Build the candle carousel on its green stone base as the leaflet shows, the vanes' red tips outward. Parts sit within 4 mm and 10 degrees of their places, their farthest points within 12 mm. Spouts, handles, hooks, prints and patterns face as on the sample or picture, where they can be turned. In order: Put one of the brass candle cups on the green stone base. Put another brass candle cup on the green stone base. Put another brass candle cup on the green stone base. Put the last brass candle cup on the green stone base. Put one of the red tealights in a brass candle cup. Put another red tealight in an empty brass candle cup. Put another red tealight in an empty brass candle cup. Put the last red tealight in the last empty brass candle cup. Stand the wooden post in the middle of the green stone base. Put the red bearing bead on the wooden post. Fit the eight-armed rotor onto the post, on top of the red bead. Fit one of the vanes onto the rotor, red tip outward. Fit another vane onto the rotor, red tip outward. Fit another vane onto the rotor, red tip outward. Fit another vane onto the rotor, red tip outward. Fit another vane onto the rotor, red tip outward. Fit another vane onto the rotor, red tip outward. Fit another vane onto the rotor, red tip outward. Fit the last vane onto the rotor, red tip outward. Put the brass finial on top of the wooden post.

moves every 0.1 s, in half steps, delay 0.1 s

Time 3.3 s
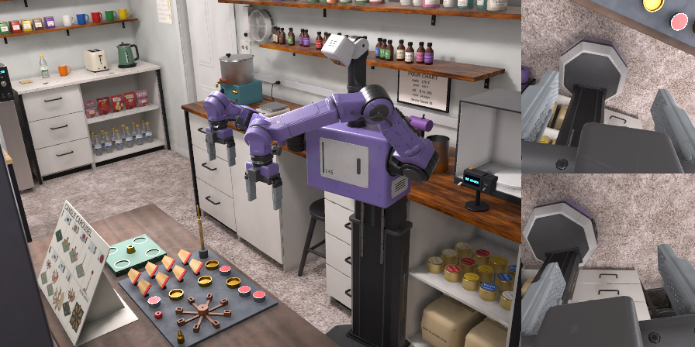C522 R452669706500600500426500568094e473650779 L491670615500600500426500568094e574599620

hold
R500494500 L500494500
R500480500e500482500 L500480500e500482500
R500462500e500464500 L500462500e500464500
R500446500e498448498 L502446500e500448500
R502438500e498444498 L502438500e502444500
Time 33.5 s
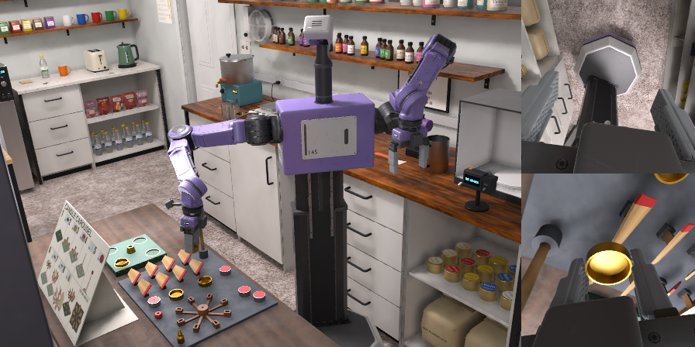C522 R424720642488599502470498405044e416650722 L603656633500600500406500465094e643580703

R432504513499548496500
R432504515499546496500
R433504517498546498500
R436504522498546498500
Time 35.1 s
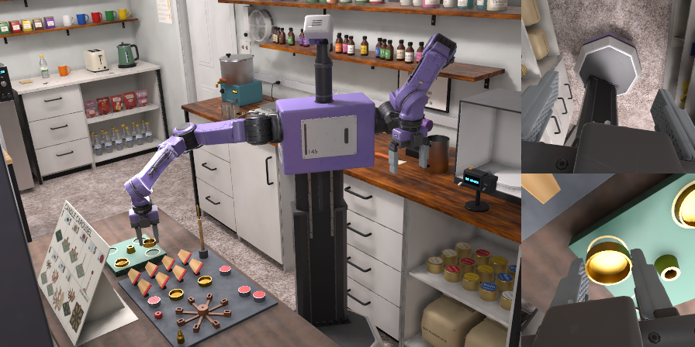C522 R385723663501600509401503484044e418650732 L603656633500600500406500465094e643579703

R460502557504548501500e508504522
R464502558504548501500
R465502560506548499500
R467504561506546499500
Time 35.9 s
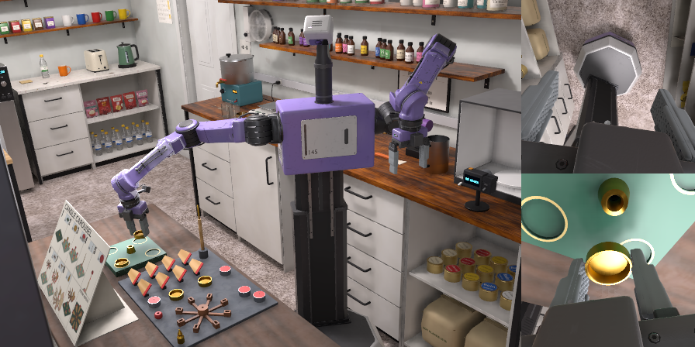C522 R373725681507599512406502535044e420649738 L603656633500600500406500465094e643579703

R483530542502522500500e506512509
R489534522
R496524507
hold
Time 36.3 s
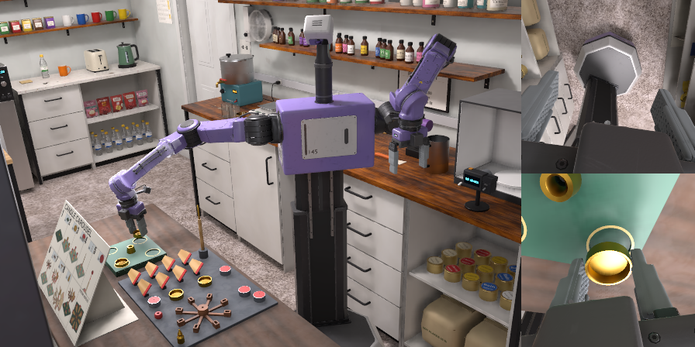C522 R370730689509599513413501549044e421651739 L603656633500600500406500465094e643579703

hold
hold
hold
R500508500
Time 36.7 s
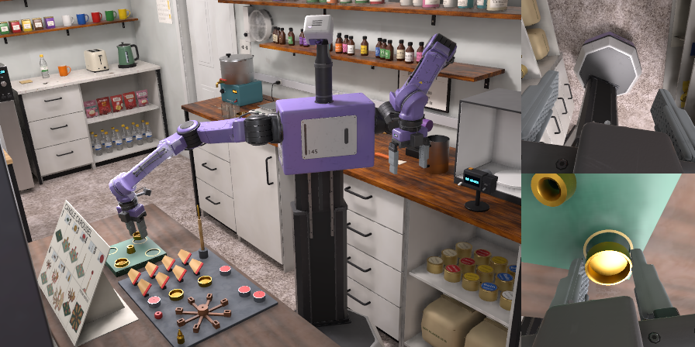C522 R370731689508599513413501549044e421651739 L603656633500600500406500465094e643579703

R498516500
R498520498
R498518498
R500514500
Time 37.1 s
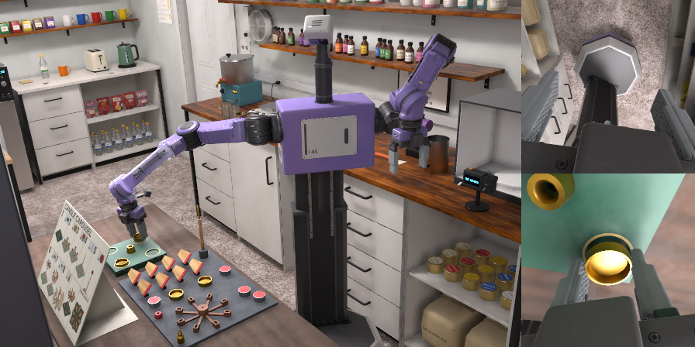C522 R369733689509599513413501549044e421652738 L603656633500600500406500465094e643579703

R502512500
R502508500
hold
hold
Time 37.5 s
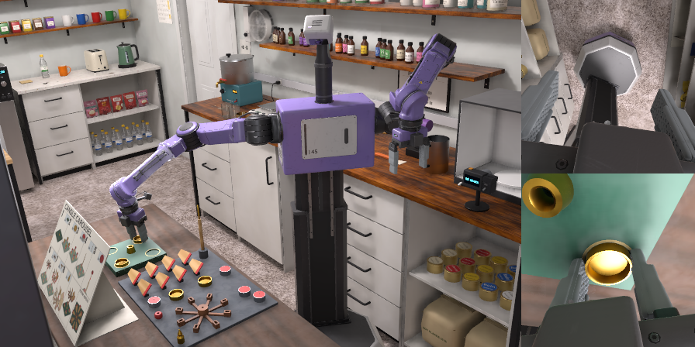C522 R370735689508599513413501549044e421652738 L603656633500600500406500465094e643579703

hold
R500502500500500500514
hold
hold
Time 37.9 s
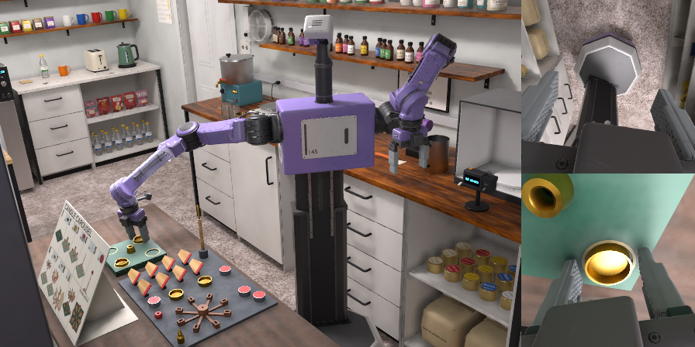C522 R370735689508599513413501549058e421652738 L603656633500600500406500465094e643579703

hold
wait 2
R500482500
R505464497
R520442480500498500500e505484515
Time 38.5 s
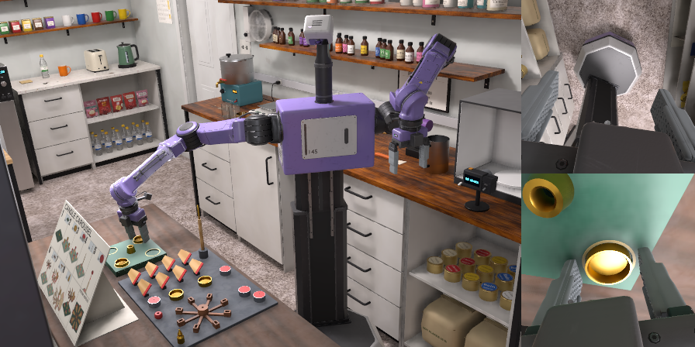C522 R370733689508599513413501549058e421651738 L603656633500600500406500465094e643579703

R543434458498496502500
R565440434496490501500
R580454418496486501500
R590468408496484501500
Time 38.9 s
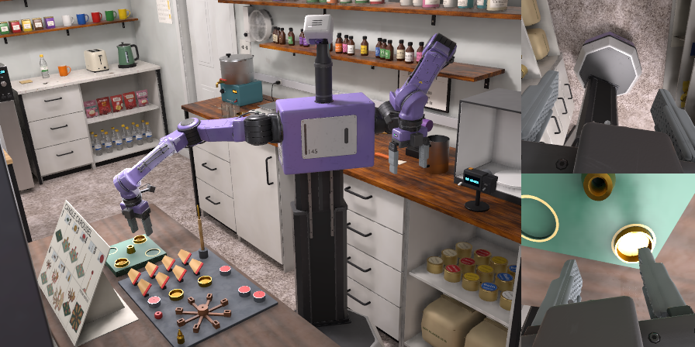C522 R378723680507599511411501545058e421648740 L603656633500600500406500465094e643579703

R595478403494484501500e490492480
R596482401494484501500e488498471
R595484403494482501500e485500462
R595484403494482501500e483498454
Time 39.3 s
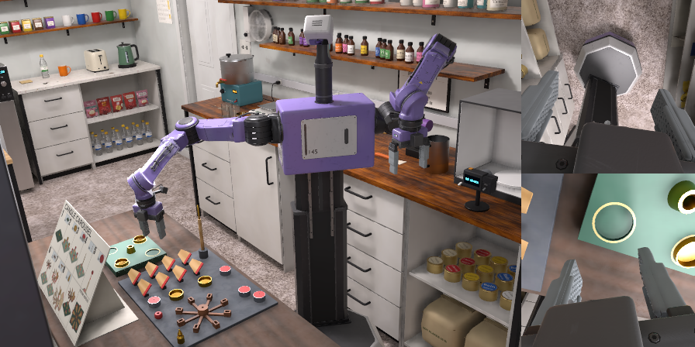C522 R394720664504600509407501536058e419647736 L603656633500600500406500465094e643579703

R595486403494482501500
R595486403494484501500
R595486403494484501500
R595484403494482501500
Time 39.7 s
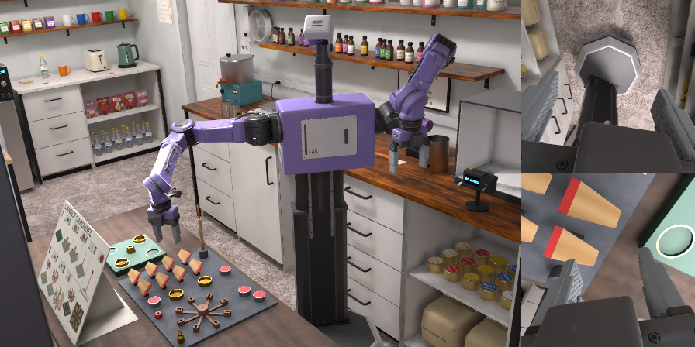C522 R410718647503600506404501527058e416646726 L603656633500600500406500465094e643579703

R595484403494482501500
R595484403494482501500
R595484403493484503500
R595488405493484503500
